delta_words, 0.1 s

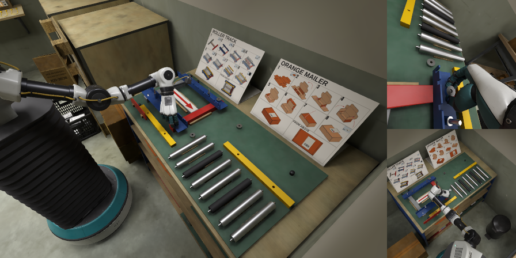R -138 698 712, 0 100 0, 7 0 -100, 16, tips 12 31 123, 26 60 125, 6 64 125, -11 43 56, -22 41 51. Base. Camera 757, -5 73 68, 100 6 0

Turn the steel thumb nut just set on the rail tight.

R up 1 near 1 cw 1 close 15t516537481i494481492m500480490r500500500l500500500 B500500500
